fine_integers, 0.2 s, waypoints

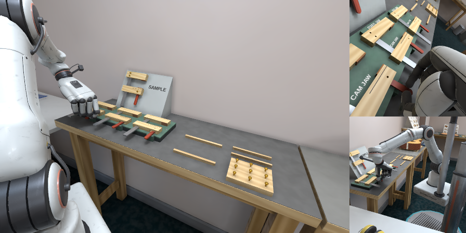R 316 453 26, 1 3 -100, 34 -94 -3, 1, tips 24 50 155, 26 81 157, 9 64 89, -14 61 80, -31 60 73. Base. Camera 95 -330 392, 65 63 -42, 72 -69 6
31617,45333,2603,-30652,-5331,-217,124,2411,4992,15538,2565,8068,15704,910,6424,8932,-1409,6062,7972,-3118,5978,7254,0,0,0

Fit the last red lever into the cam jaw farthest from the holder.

31650,45311,2620,-30650,-5344,-206,79,2411,4897,15535,2564,8172,15704,907,6407,8982,-1425,6053,8005,-3003,5877,7348,1,-2,6
